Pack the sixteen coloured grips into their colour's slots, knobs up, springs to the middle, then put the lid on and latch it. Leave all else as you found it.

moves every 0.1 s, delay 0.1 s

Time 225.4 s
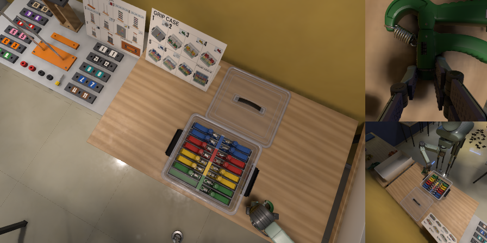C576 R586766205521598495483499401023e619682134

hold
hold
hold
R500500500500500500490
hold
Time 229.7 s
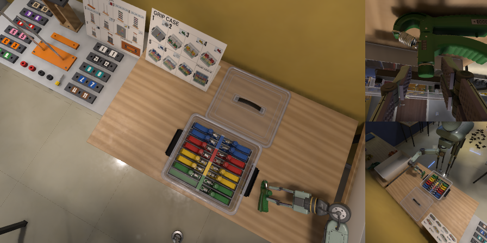C576 R603745224435574519478506403040e622709126

R497503501493503467500e499455505
R497505501493502468500
R497505501494502472500
R497504501495502476500
R498503501496501482500
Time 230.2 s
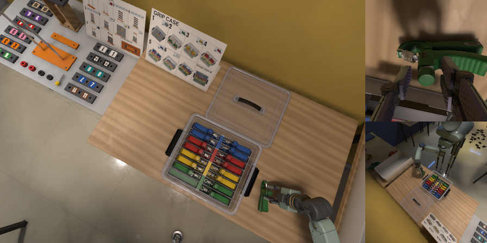C576 R601747225486599510477507403040e620687130

R499503501497501488473
R499502500498501494500
hold
hold
hold
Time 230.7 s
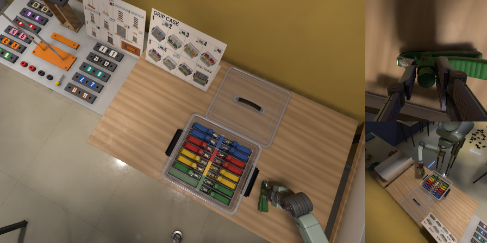C576 R600748225502600506477506403023e619683134

hold
hold
hold
hold
hold
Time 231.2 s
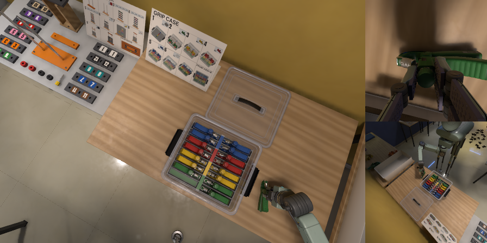C576 R600748225502600506477506403022e619683134

R500487500500497500500
R500473501500493500500
R499458502500483499500
R498451503500473499500
R497453506500467499500
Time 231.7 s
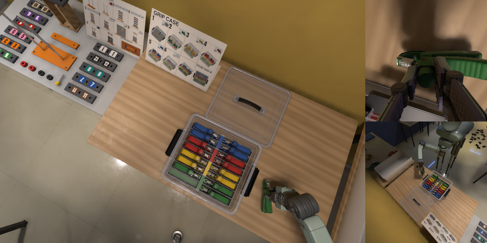C576 R600736226501600507495507400022e617677134

R496460507500464500500
R494468508500464500500
R493474508501464500500
R491478509501463499500e500506515
R490483509501463499500e500507515
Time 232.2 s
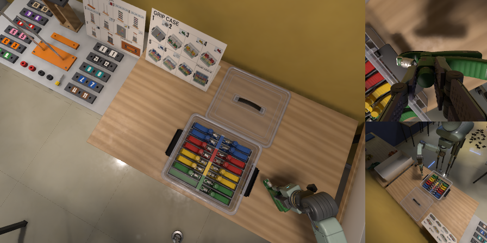C576 R597717230497600507557507418022e616676140

R488486509501463499500
R486487508501464499500
R483489508501463498500
R482491508502464498500
R479493507501464498500
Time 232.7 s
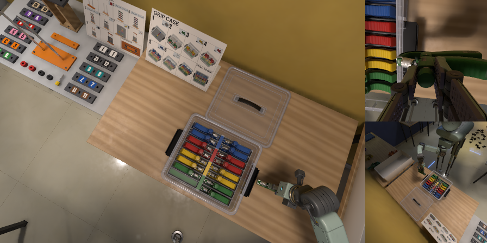C576 R590710234495600507596506473022e615678149

R477493506501464498500e494492512
R474495506501463498500e493490513
R472495506501463498500e494497515
R468497506501463498500
R467498505501464498500
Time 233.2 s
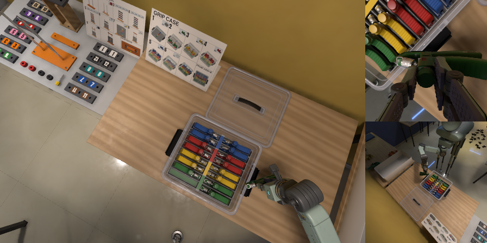C576 R576707238495600506592502539022e612676157

R464498504500463497500
R462499504500463497500e488489518
R460500504500464498500e486487519
R459500503500464498500
R456502503499464497500
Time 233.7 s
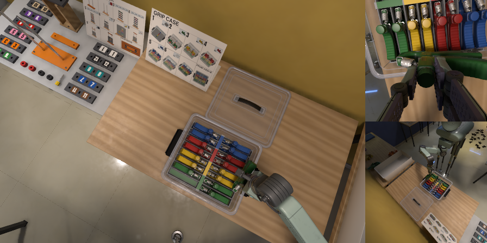C576 R556707240497600503547499588022e606674169

R454503502499463497500
R454504502499464498500
R453504501499464498500
R452505501498464498500
R451506501498463498500e470492527
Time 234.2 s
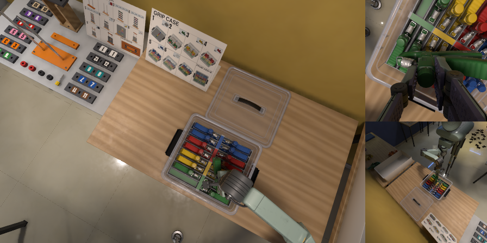C576 R531709241501600500481500598022e594676186

R453508501497464498500e469491524
R456509500497464498500e470499525
R460511500498465500500
R467512500499467501500
R477512500499473501500
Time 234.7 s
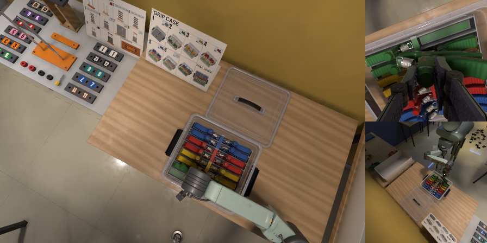C576 R508714241505600497424506565022e578676199

R489510500499483501500e494503505
R496506500499491501500e499498500
hold
hold
hold
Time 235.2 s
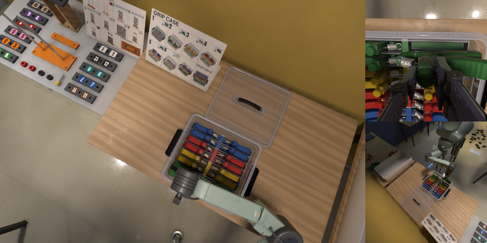C576 R503718241505600497411506546022e577677200

R500512501
R501525501
R501538501
R500544500
R500544500
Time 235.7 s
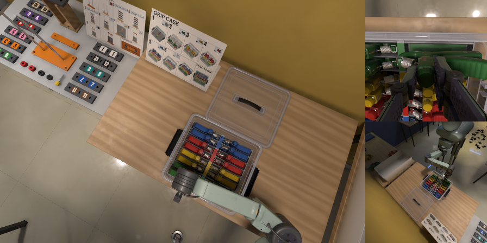C576 R503733241505600497412506546022e579684201

R500537500
R500527499
R500519499
R500509500
R500504500500500500514
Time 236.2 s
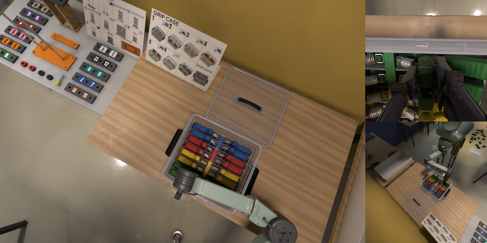C576 R503747241505600497412506546022e580691202

hold
R500499500
hold
hold
hold
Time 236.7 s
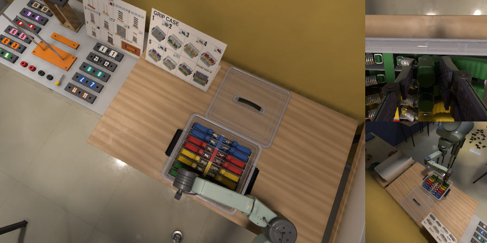C576 R503746241505600497412506546036e580690202

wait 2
R500487500
R501474501500502500500
R510463505500511500500
R519462509500520500510
R523470512500521500500
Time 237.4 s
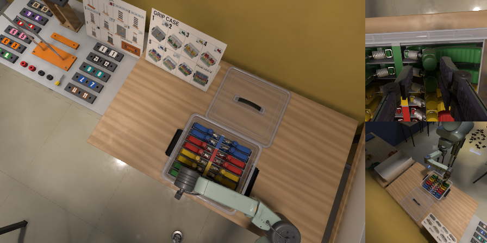C576 R507733243505600496420506559037e581683200

R520484511500516500500
R512495507500508500500
R505499503500503500500
hold
hold
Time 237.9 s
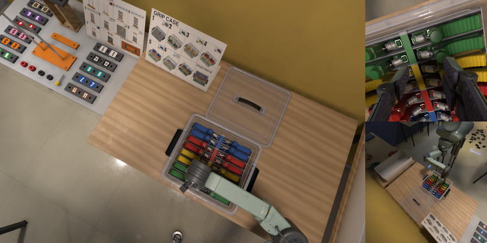C576 R513729246504600496429506571046e583681197

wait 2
B503502500
B512506500
B525512500
B537517500
B547522500
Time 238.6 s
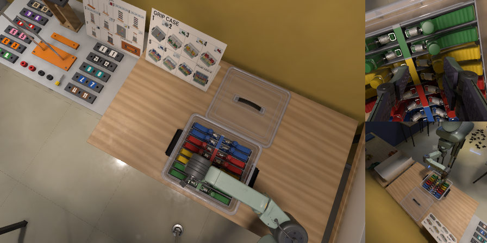C576 R513728256504600496429505571046e584681208

B553526501
B556527501
B554526500
B550524500
B544521500
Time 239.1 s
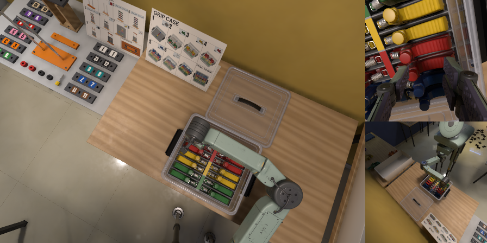C576 R514729288504600496429506571046e585681239

B534516500
B522511500
hold
hold
hold
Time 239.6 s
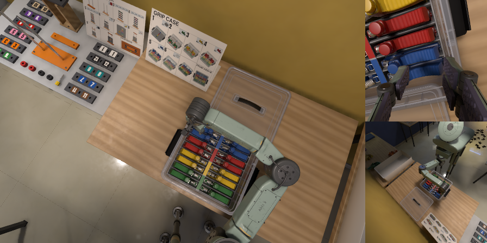C576 R514729300504600496429506570046e585681251

hold
hold
R500500500
hold
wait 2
R510497506499504500500
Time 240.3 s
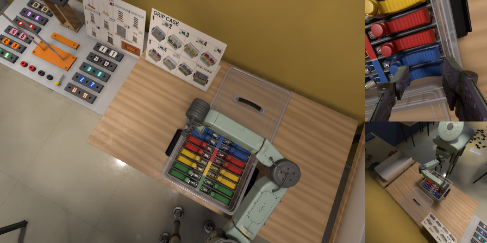C576 R514729299504600496429506570046e585681251

R522495513499508499500
R536497523498515498500
R545501531498521497500
R550506534498524497500
R553510535499526497500
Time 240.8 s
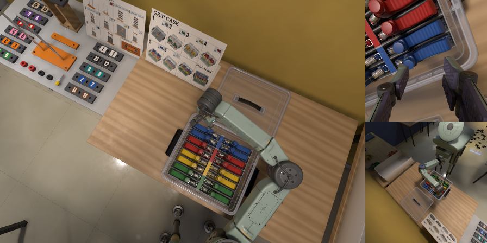C576 R531728310505599491449510586046e587681249

R553513534501526497500
R553515533502526496500
R554517531502525497500
R554517529503525498500
R556518528504525498500
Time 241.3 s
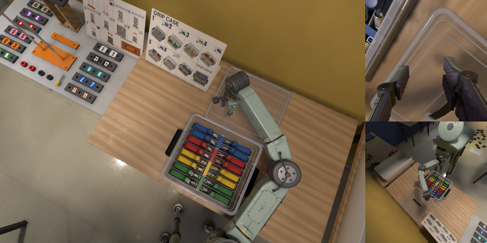C576 R559735327504599489494511599046e587685250

R556518527505525499500
R555519525506524500500
R551518521507523500500
R540516516506519500500
R524512511505514501500
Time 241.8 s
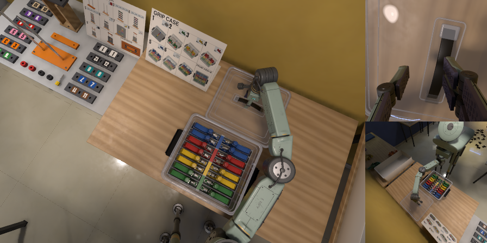C576 R588745340501600496538503593046e586692252

R511507506504508500500
hold
R500500501
hold
hold
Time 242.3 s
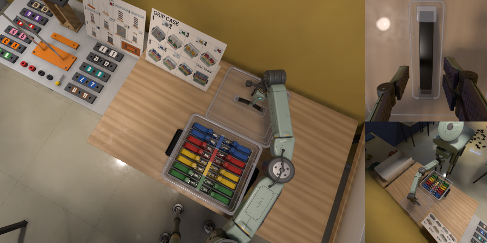C576 R592747342500600500547500588046e587693252

R499511500
R499522500
R500530500
R501529500
R500523499
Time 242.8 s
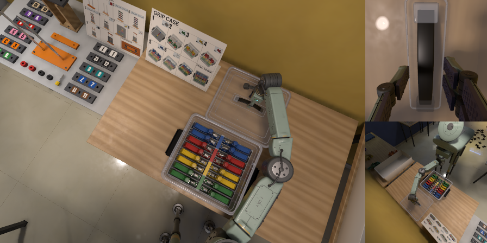C576 R592758342500600500546500589046e588698252

R500515500
R500508500
hold
hold
R500500500500500500467
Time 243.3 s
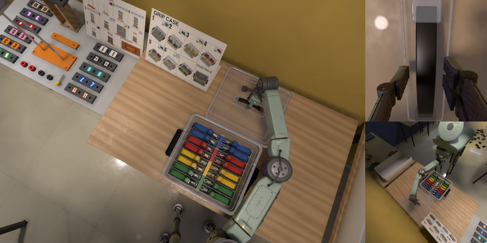C576 R592762342500600500546500589047e589700252

hold
hold
hold
hold
hold
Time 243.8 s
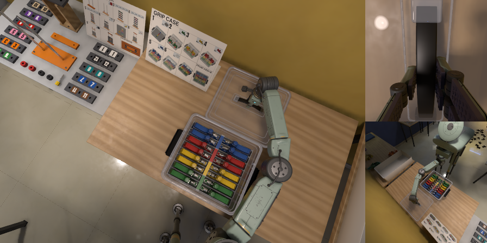C576 R592762342500600500547500589023e589700252

hold
hold
hold
hold
R500488500
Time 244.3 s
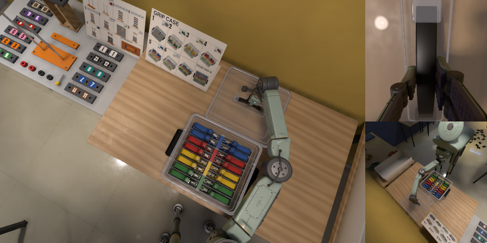C576 R592762342500600500547500588023e589700252

R500474500
R501458500
R501448500
R501443500
R502444499502500499500
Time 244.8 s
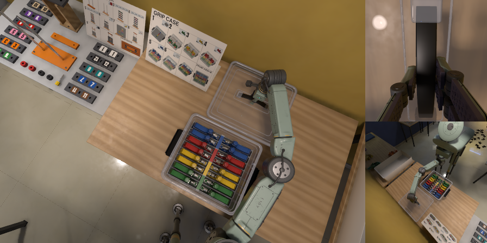C576 R592741342500600500546500589023e586690252

R503446499505500497500
R504445497509500495500
R500446494512500494500
R496451490513500494500
R489464487510499496500
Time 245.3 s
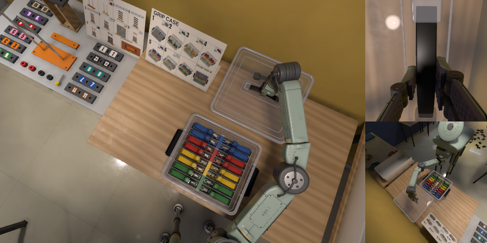C576 R593715340508598515546483587023e590678245

R486480487506500497500
R490492492502500499500
hold
hold
hold
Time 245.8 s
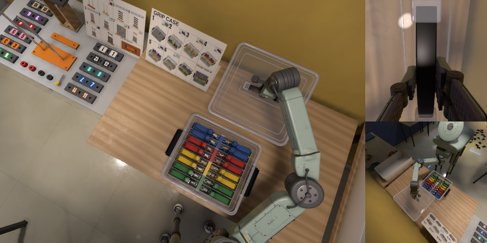C576 R589708336511597523545475586023e596671236

hold
hold
hold
R500499499
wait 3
B497500500
B488500500
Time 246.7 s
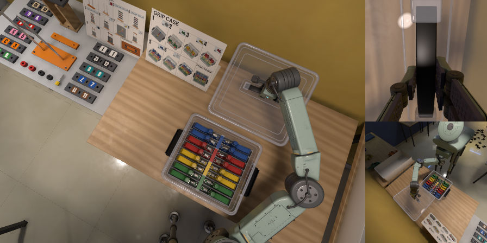C576 R589708336511597523545475586023e596671235

R500498499 B475500500
B462500500
B452499501
B444499501
B438499501
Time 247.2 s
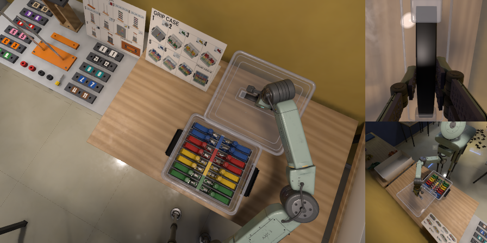C576 R581708320511597522545475586023e586671217

B436500500
B437500500
B439500500
B444499501
B453499501
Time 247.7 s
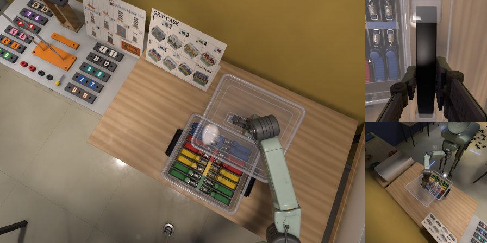C576 R566708293511597523545475586023e574671193

B464500501
B476500500
B489500500
hold
hold
